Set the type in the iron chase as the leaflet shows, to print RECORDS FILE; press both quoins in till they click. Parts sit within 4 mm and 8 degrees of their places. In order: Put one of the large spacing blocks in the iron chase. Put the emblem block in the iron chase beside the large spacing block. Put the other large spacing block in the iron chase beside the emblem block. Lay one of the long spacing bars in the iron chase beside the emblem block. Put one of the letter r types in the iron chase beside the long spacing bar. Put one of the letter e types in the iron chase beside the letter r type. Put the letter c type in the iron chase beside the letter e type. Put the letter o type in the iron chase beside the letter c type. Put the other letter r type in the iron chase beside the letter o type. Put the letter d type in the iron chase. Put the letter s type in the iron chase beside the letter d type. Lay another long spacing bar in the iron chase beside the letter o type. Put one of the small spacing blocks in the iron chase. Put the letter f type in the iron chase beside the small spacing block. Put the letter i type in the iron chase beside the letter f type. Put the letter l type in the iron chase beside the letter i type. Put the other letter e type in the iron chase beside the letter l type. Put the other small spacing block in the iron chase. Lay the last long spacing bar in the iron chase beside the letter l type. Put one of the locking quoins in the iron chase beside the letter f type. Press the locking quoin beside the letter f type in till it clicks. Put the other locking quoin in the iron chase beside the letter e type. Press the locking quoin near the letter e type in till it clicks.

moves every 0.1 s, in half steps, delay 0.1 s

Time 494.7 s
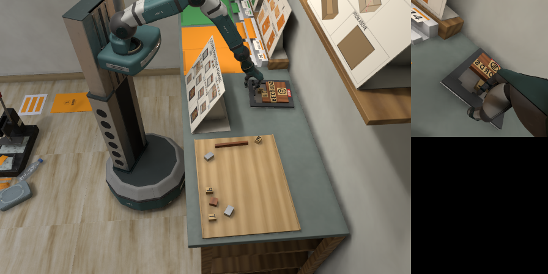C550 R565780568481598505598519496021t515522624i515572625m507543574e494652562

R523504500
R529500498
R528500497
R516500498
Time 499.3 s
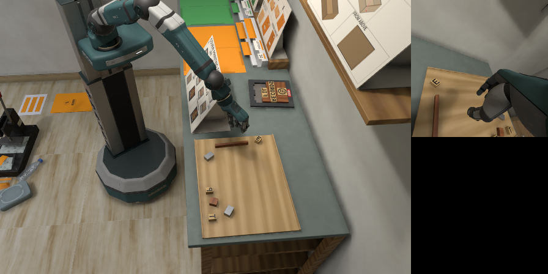C550 R534744463501600501579500439021t515522624i515572625m506544574e450643522

B494500477
B499500489
R502500500 B507500490
B518500481
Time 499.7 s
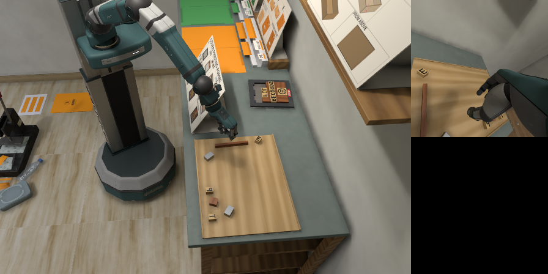C550 R525744456501600501575500434021t515522624i515572625m506544574e444643520

B530499466
R498504491 B542498452
B551497443
B558496439
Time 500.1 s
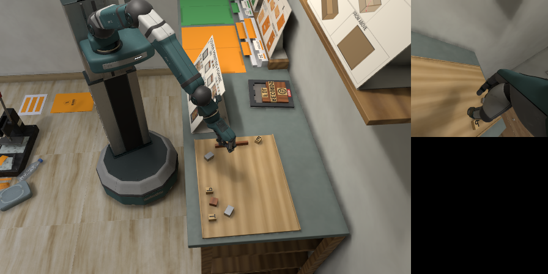C550 R521744436501600500570500428021t515522624i515572625m506544574e446643505

B563496435
B565495435
R498500498 B564495435
B560495440
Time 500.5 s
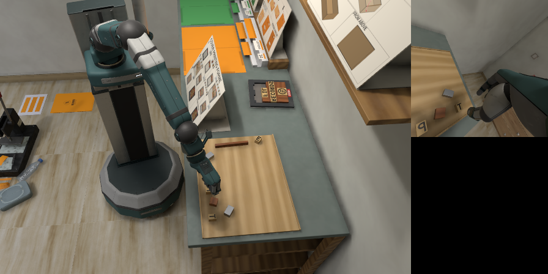C550 R504744389501600501556500417021t515522624i515572625m506544574e442643471

B555496448
B547497457
R501498504 B536498468
R501498504 B524498479
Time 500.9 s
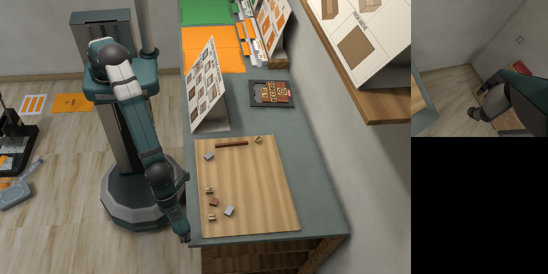C550 R482745350501600501541500409021t515522624i515572625m506544574e434643441

B511498491
R501496504
hold
R500498502
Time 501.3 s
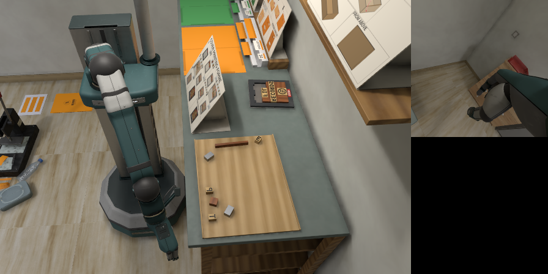C550 R476744341501600501538500407021t515522624i515572625m506544574e432643434

hold
hold
hold
R527508545501498498500 B500500500
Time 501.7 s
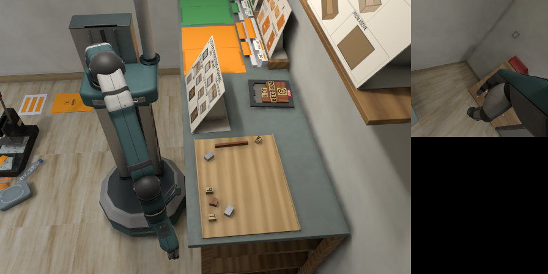C550 R476744341501600500538500407021t515522624i515572625m506544574e432643434

R553520586503496493500
R566522606503494493500
R566522606503492493500
R565522604504492493500
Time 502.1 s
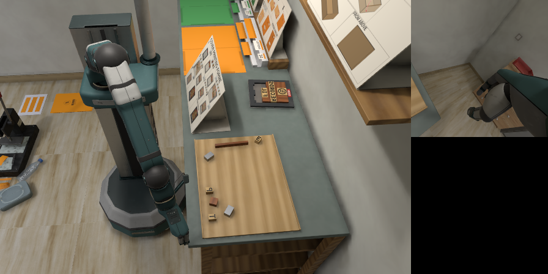C550 R486747356505600502541499409021t515522624i515572625m506544574e436638439

R565522604504492493500
R568522605504490493500
R568522607504490493500
R568524607504490493500
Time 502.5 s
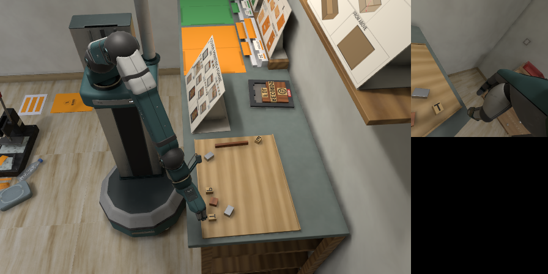C550 R499752378510599504546499411021t515522624i515572625m506544574e443634447

R568522605505488495500
R568522605505488495500
R568522607504488493500
R568522607504488493500
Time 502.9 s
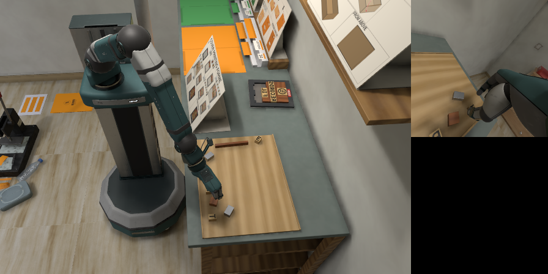C550 R513757400514599509554500416021t515522624i515572625m506544574e451634454

R568524607507486494500
R568524607507486494500
R568522607504486493500
R568520605504486493500
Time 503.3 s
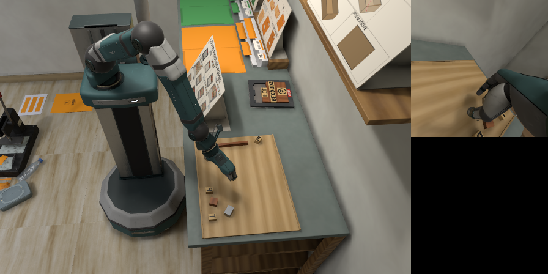C550 R527762423517597514562500422021t515522624i515572625m506544574e460636462

R568522607506486492500
R568522607506486492500
R566524608507486494500
R566522606507486494500
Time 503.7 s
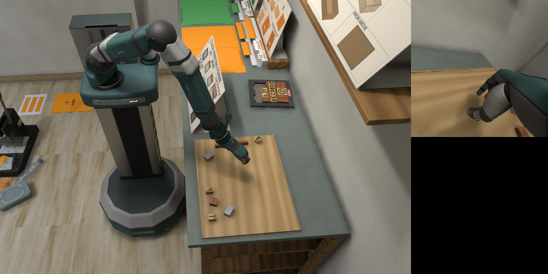C550 R542767446520596520570500429021t515522624i515572625m506544574e469641471

R566522606507486494500
R566522608507486494500
R563524602507488494500
R550532583505490495500
